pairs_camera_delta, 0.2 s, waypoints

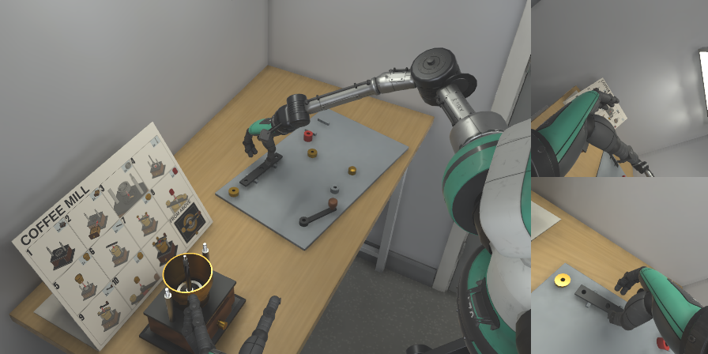R -14 -56 1557, -1 73 69, -76 -46 47, 39, tips 15 20 125, 23 74 125, 6 74 125, -10 40 66, -21 39 60. L -46 181 828, 6 -80 60, 99 -3 -14, 96, tips 15 12 123, 21 -106 124, 4 -106 125, -13 -107 122, -28 -104 102. Base. Camera 1096, 0 -73 -69

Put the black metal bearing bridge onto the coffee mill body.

R: position x=+1 y=+5 z=+4 rotation rx=+0.2 ry=-0.4 rz=-0.1 grip=-1 thumb thumb_x=+0 thumb_y=+0 thumb_z=+0 index index_x=+0 index_y=+0 index_z=+0 middle middle_x=+0 middle_y=+0 middle_z=+0 ring ring_x=+0 ring_y=+0 ring_z=+0 little little_x=+0 little_y=+0 little_z=+1 | L: position x=+0 y=+0 z=+0 rotation rx=+0.0 ry=+0.0 rz=+0.0 | base forward=+0 left=+0 turn_left=+0.0
